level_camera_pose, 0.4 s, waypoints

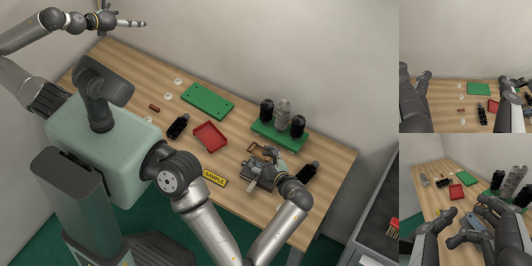R 174 1488 961, -37 42 83, 91 -3 42, 29, tips 0 -25 145, 23 31 146, 0 23 147, -23 -22 97. L -293 1241 1414, 65 46 61, 74 -19 -64, 126, tips 0 76 145, 23 -102 129, 0 -74 147, -23 -102 129. Base. Camera 1696, -2 81 58, 100 3 0
R543872490463542583591497542029t500500500i500500500m500500500r500500500 L427810604565546561574481436126t500500500i500500500m500500500r500500500 B500500500

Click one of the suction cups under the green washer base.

R562899467473559577594500533029m500500499r500500501 L427810603565546561574481436126i500499500r500499500
